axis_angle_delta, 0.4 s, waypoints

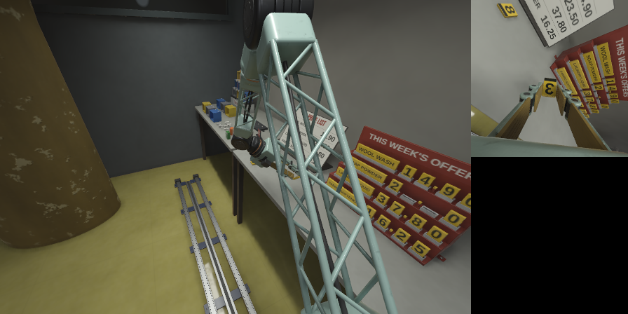R 630 -389 129, -27 -74 -62, -60 -38 71, 38. Base. Head -23 32. Camera 62 175 689, 78 -33 -53, -39 -92 0

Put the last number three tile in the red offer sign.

position: -9.6 -3.9 3.3; rotation: 0.14 0.73 0.67 36.1; gripper: 3.6
base: 0.0 0.0 0.0
